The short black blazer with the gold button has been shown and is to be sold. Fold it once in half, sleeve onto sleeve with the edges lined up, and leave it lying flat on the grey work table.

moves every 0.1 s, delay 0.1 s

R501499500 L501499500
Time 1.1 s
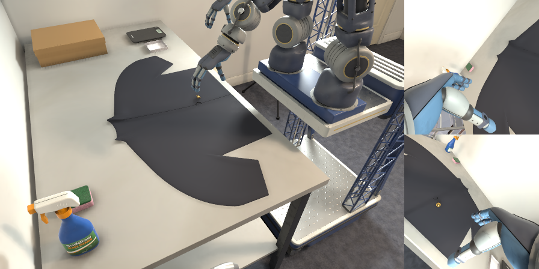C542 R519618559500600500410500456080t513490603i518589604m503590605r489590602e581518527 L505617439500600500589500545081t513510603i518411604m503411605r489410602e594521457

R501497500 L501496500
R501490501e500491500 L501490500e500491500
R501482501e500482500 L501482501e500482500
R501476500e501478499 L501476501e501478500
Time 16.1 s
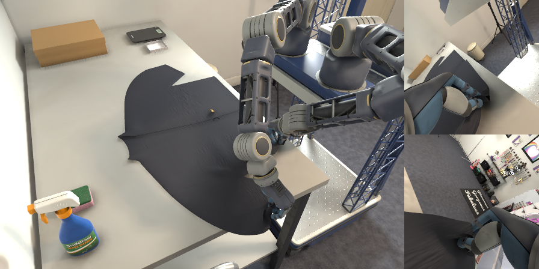C542 R552672360500600500572500431000t512518604i516530600m504531601r490539603e543579441 L569674435511599506540501408000t513471603i518461604m504463604r491466599e616572370

hold
hold
hold
hold
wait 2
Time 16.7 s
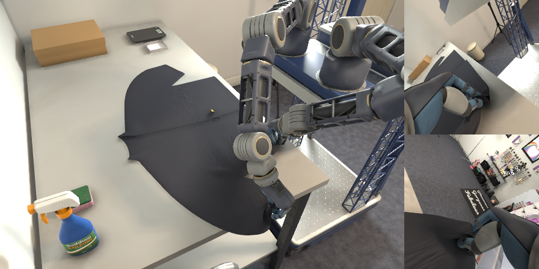C542 R552672360500600500572500431000t512518604i516530600m504531601r490539603e543579441 L569674435511599506540501408000t513471603i518461604m504463604r491466599e616572370

hold
hold
hold
hold
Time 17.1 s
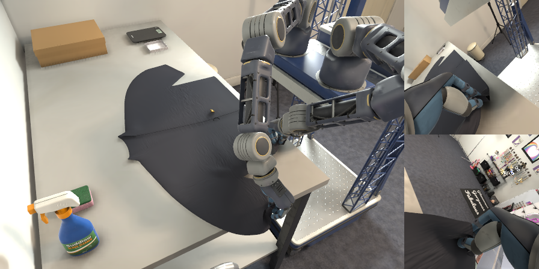C542 R552672360500600500572500431000t512518604i516530600m504531601r490539603e543579441 L569674435511599506540501408000t513471603i518461604m504463604r491466599e616572370

hold
hold
hold
hold
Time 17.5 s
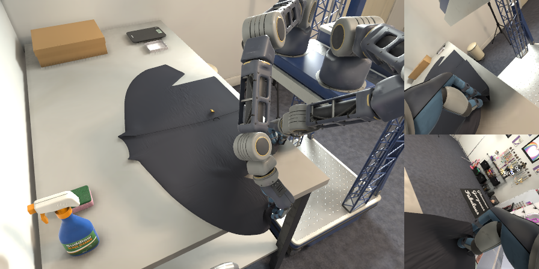C542 R552672360500600500572500431000t512518604i516530600m504531601r490539603e543579441 L569674435511599506540501408000t513471603i518461604m504463604r491466599e616572370

hold
hold
hold
hold
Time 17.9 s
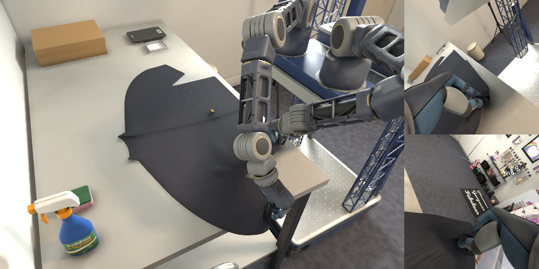C542 R552672360500600500572500431000t512518604i516530600m504531601r490539603e543579441 L569674435511599506540501408000t513471603i518461604m504463604r491466599e616572370

hold
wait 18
R497493506 L499498502
R492486511500501500500 L498496503
R487480516500502500500 L497495505
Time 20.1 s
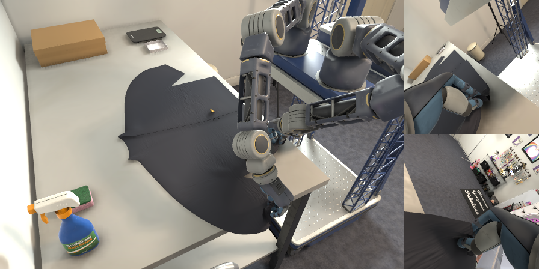C542 R550670362500600500571500430000t512518604i516530600m504531601r490539603e541575443 L568673435511599506540501408000t513471603i518461604m504463604r491466599e615571370

R485476521500502500500 L496494506499500500500
R480471525500502500500 L494492508
R477467529500503500500 L493491510500501501500
R474466532500503500500 L493490511
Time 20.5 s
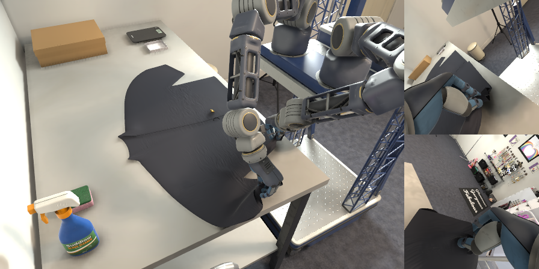C542 R542658373500600499569499427000t512518604i516530600m504531601r490539603e534560452 L565671439511599505539501408000t513471603i518461604m504463604r491466599e610568371

R472466532501503500500 L493490512
R472466531501503500500 L492490512499500501500
R471467531500503500500 L491489512
R470467531500503500500 L491489513
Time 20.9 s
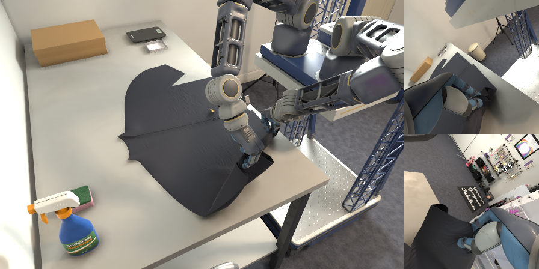C542 R530643387500600500565500424000t512518604i516530600m504531601r490539603e529546466 L562666444509599505539501408000t513471603i518461604m504463604r491466599e602562374

R469468531500503500500 L490489513
R468468530500503500500e498478525 L490489513500501501500
R467468528501503500500 L490489513
R465468525501503500500 L490488512
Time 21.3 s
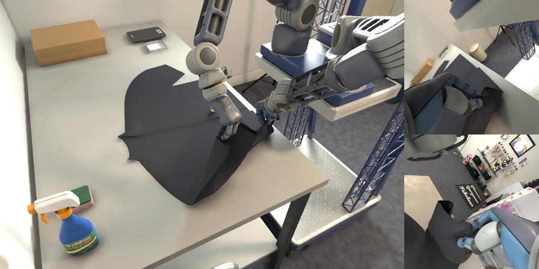C542 R515629400500600500561500421000t512518604i516530600m504531601r490539603e527536478 L557662449509599505538501408000t513471603i518461604m504463604r491466599e594557378

R463468522500503500500 L490489511500500501500
R462469520500503500500 L490490511
R460469518500503500500 L490489511
R459469518500503500500 L489489510
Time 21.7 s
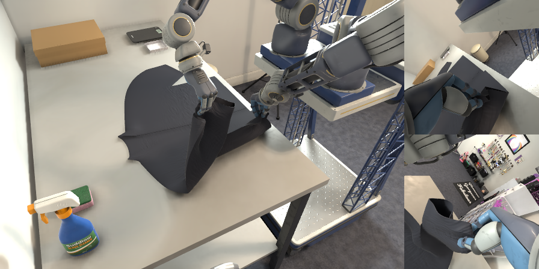C542 R498615409500600500558500418000t512518604i516530600m504531601r490539603e526533486 L552657454508600505538501408000t513471603i518461604m504463604r491466599e589553381

R459470518500503500500 L489489510
R459473520500503500500 L488489510499501501500
R460476523501503500500 L486488511t506462477
R462481529500504501500 L484486512
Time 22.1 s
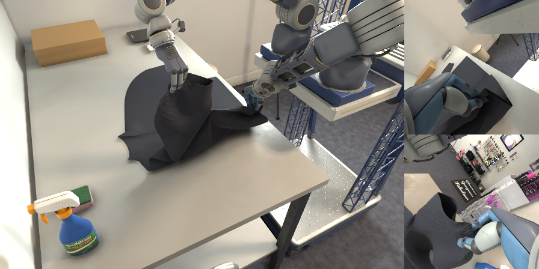C542 R480604418501600500554500416000t512518604i516530600m504531601r490539603e522535490 L546652458507600504537501407000t513471603i518461604m504463604r491466599e584549385

R465488536500504501500 L482485514500500501500
R469496542500505500500 L481484516
R473503545500505500500m501495496 L480485516500501501500
R474508546500504500500 L479486517
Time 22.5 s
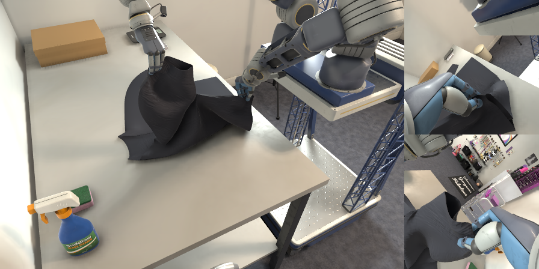C542 R466602436500600500548500412000t512519604i516530600m504531601r490539603e518536499 L538645465506600503537501407000t513471603i518461604m504463604r491466599e579546389

R475512545500504500500 L478486517
R476514545500505500500 L479487518500500501500
R476515545501505500500 L480488518
R476516545501504500500 L480490519499501501500
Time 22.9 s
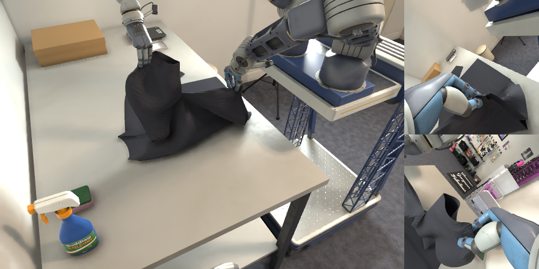C542 R455608456501600500541500409000t512519604i516531601m504532601r490539603e513540509 L528640473506600503536501407000t513471603i518461604m504463604r491466599e572545395

R477516544500504501500 L480492520
R477517545500505501500 L481495522500500501500
R478516545501505500500 L482498523500500502500
R481515546501504500500e491517516 L484501524
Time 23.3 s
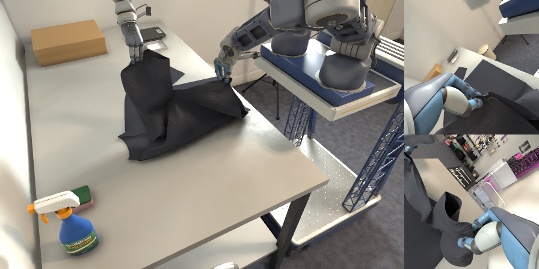C542 R445616477500600500535500406000t512519604i516531601m504532601r490539603e508546518 L519638482504600502536501407000t513471603i518461604m504463604r491466599e563543404

R485515547501504501500 L486504526500501501500
R489515549502505502500 L488508527
R493515550503504502500 L490511528
R497516550503504501500 L493513529499500501500
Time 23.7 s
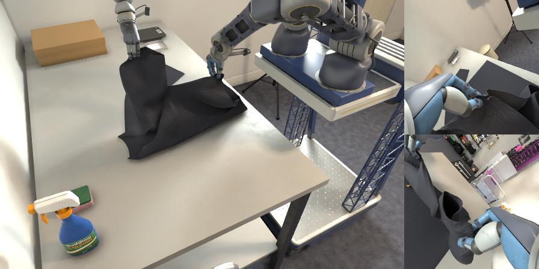C542 R439623498498600503529503404000t512519604i516531601m504532601r490539603e506551527 L513642494504600502535501406000t513471603i518461604m504463604r491466599e553544415

R498517550502504501500 L494515530
R499518550502504502500 L495517531500501501500
R500520549503504502500 L497519531500501501500
R501522547503504502500 L498521531
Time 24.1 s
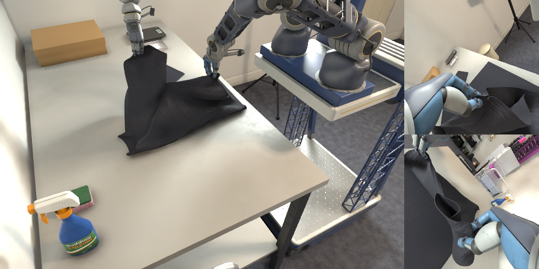C542 R439632520497600507522507403000t512519604i516531601m504532601r490539603e507554538 L511650508503600502534501406000t513471603i518461604m504463604r491466599e544545432

R501525546503504502500 L500522532499500501500
R502527544503503502500 L501522532
R504529543502503502500 L502522532500501501500
R505530542502503501500 L504523531500501501500
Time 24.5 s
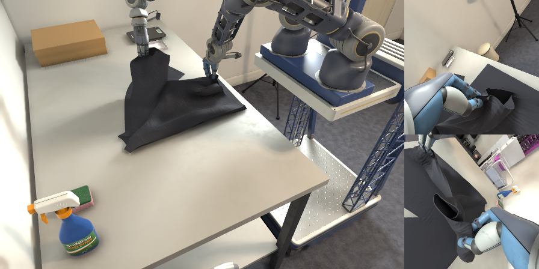C542 R440645540494599510517511402000t512519604i516531601m504532601r490539603e507560547 L511660522502600501533500406000t513471603i518461604m504463604r491466599e537549452

R505531542502503501500 L505524530
R506533540502503502500 L506524530500500501500
R506533539501503502500 L507524530
R507532535501503501500 L507522528500500501500
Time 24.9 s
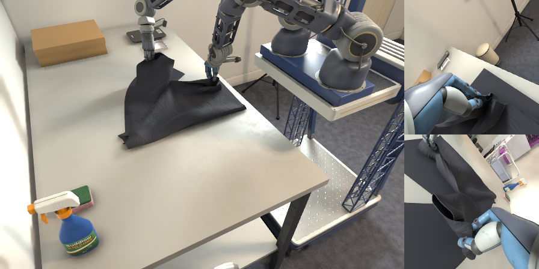C542 R442660559493599513512514402000t512519604i516531601m504532601r490539603e507571557 L513671536501600501533500405000t513471603i518461604m504463604r491466599e535555471

R507531531 L506520525
R506527527501502501500 L506515519
R506524523 L505511513499500501500
R506519519 L503506507
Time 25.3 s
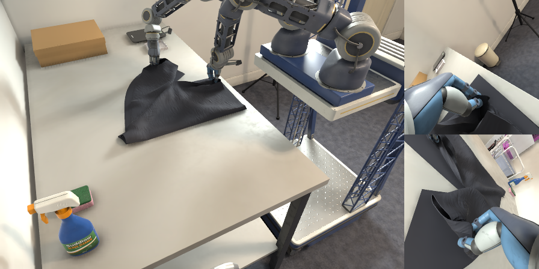C542 R445673571493599514509515401000t512519604i516531601m504532601r490539603e508584563 L515679545500600500533500405000t513471603i518461604m504463604r491466599e535561483

R505516515500501500500
R504511511 L502499500
R503508508
L501499500
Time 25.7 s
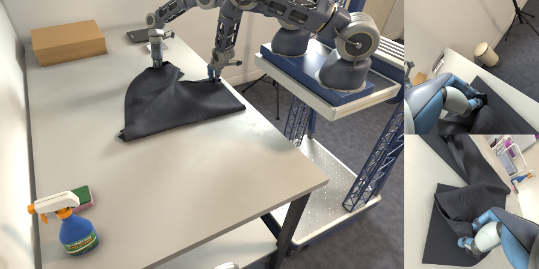C542 R446679576493599514508514401000t512519604i516531601m504532601r490539603e509591565 L516679545500600500533500405000t513471603i518461604m504463604r491466599e536561484

hold
hold
hold
R501499500
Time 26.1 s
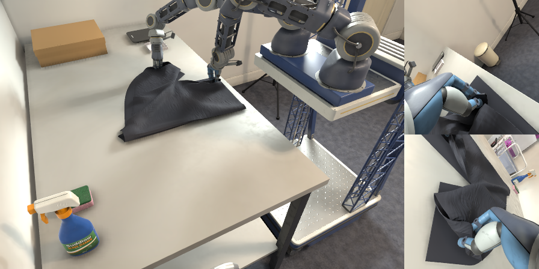C542 R446679577493599514508514401000t512519604i516531601m504532601r490539603e509592565 L516679545500600500533500405000t513471603i518461604m504463604r491466599e536561484

hold
L502499500
hold
L502499500
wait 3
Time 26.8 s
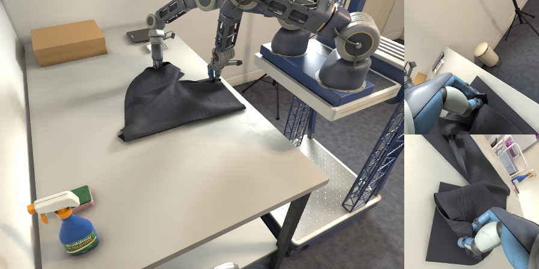C542 R446679577493599514508514401000t512519604i516531601m504532601r490539603e509592565 L516679545500600500533500405000t513471603i518461604m504463604r491466599e536561485

Rt505538482i498486490m501495497 L501499499500501500500t506463478i496523485m501510494r499499500
Rt503527492i500501500m499509504r498512503 Lt503476491i498508496m500496501r498488504
R501498500t500495502i502533508m498537508r498529504 Lt500511503i501476504m499468505r497463507
Rt500474500i501549505m499550505r498542501 Lt500537501i501458502m500455503r498453503
Rt500465500i500550499m501545500r500535498 Lt501544499i502454498m500457499r499460499
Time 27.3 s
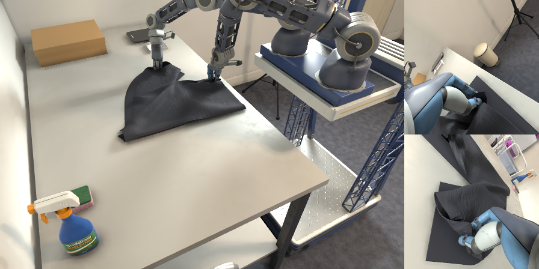C542 R446679577493599514508515401016t513522605i518549607m502554608r487558607e509592565 L516679545500600500532500405013t512472605i516449607m503445608r488442606e536561484

Rt500473497r502520497 Lr502478496
Ri500519494m501511497r502512497 Lt500513497i500488497m500489497r502490497
Rt500496499i500507498 Lt500503499
Ri500501500
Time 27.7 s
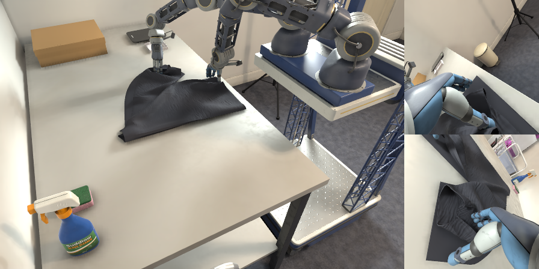C542 R446679577493599514508514401080t513490603i518591604m504589605r489588603e509592565 L516679545500600500532500405081t513511603i518411604m503411606r490411602e536561484

Ri500498501 Lr500499500
hold
hold
hold
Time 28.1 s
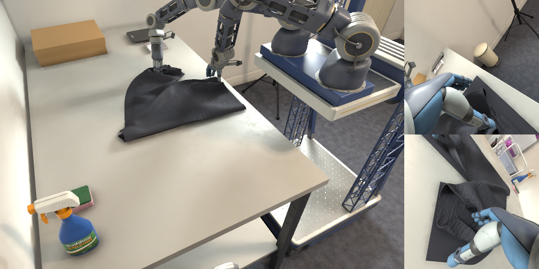C542 R446679577493599514508514401080t513489603i518590604m504589605r489590603e509592565 L516679545500600500532500405081t513510603i518411604m503411605r490410602e536561484

hold
Ri500499500
hold
hold
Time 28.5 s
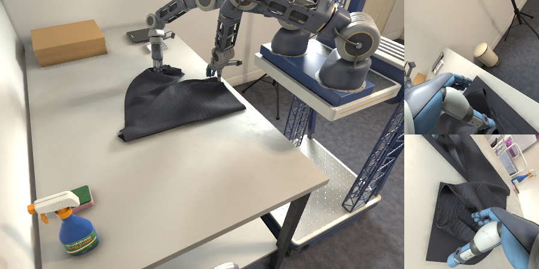C542 R446679577493599514508514401080t513489603i518589604m504589605r489590603e509592565 L516679545500600500532500405081t513510603i518411604m503411605r490410602e536561484

hold
hold
hold
hold
hold
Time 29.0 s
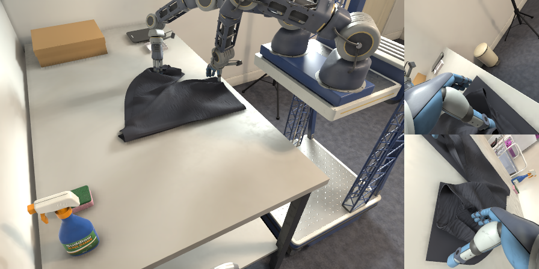C542 R446679577493599514508514401080t513489603i518589604m504589605r489590603e509592565 L516679545500600500532500405081t513510603i518411604m503411605r490410602e536561484

hold
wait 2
Ri500498500
Ri500497500
Ri500497501
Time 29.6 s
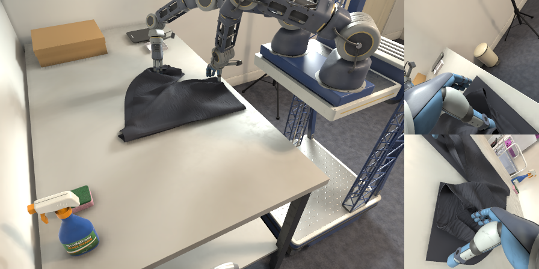C542 R446679577493599514508514401080t513489603i518587604m504589605r489590603e509592565 L516679545500600500532500405081t513510603i518411604m503411605r490410602e536561484

Ri500497501
Ri500496501
Ri500498501
Ri500504500
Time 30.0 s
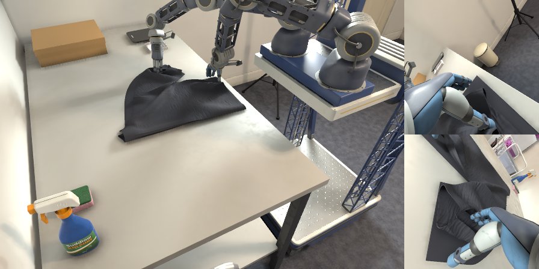C542 R446679577493599514508514401080t513489603i517583605m504589605r489590603e509592565 L516679545500600500532500405081t513510603i518411604m503411605r490410602e536561484

Ri500505499
Ri500504499
hold
hold
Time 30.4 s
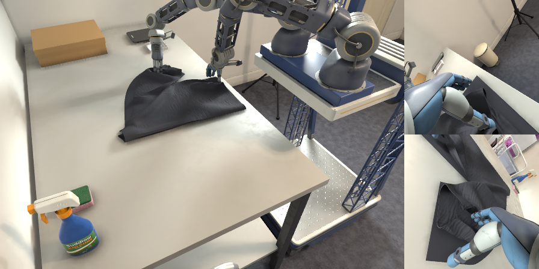C542 R446679577493599514508514401080t513489603i518588604m504590605r489590603e509592565 L516679545500600500532500405081t513510603i518411604m503411605r490410602e536561484

Ri500501500
hold
hold
hold
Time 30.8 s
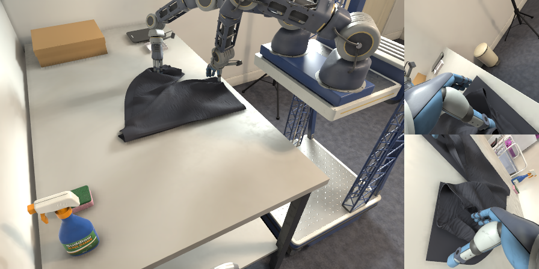C542 R446679577493599514508514401080t513489603i518588605m504590605r489590603e509592565 L516679545500600500532500405081t513510603i518411604m503411605r490410602e536561484

hold
hold
hold
hold
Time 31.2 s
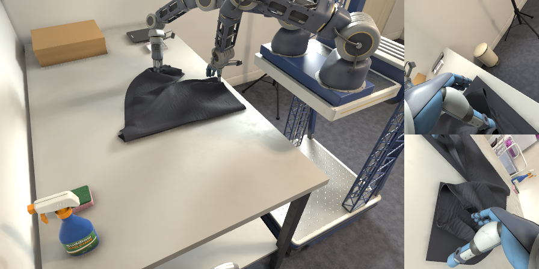C542 R446679577493599514508514401080t513489603i518588605m504590605r489590603e509592565 L516679545500600500532500405081t513510603i518411604m503411605r490410602e536561484

hold
hold
hold
hold
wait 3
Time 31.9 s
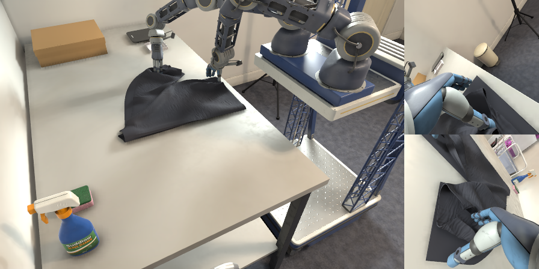C542 R446679577493599514508514401080t513489603i518588605m504590605r489590603e509592565 L516679545500600500532500405081t513510603i518411604m503411605r490410602e536561484

R501498500 L501498501
R501497501 L501497502
R501496502 L500497502
R501496503 L500498502
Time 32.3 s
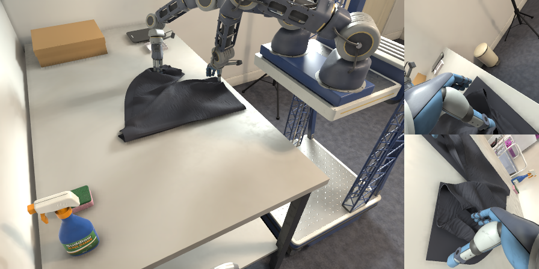C542 R446679577493599514508514401080t513489603i518588605m504590605r489590603e509592565 L516679546500600500532500405081t513510603i518411604m503411605r490410602e536561484

R501496503501500501500 L500498503501500500500
R501497503502500501500 L500498503502500501500
R501497502503500501500 L500498502502500501500
R501497502503500502500 L501498502502500501500e501500503
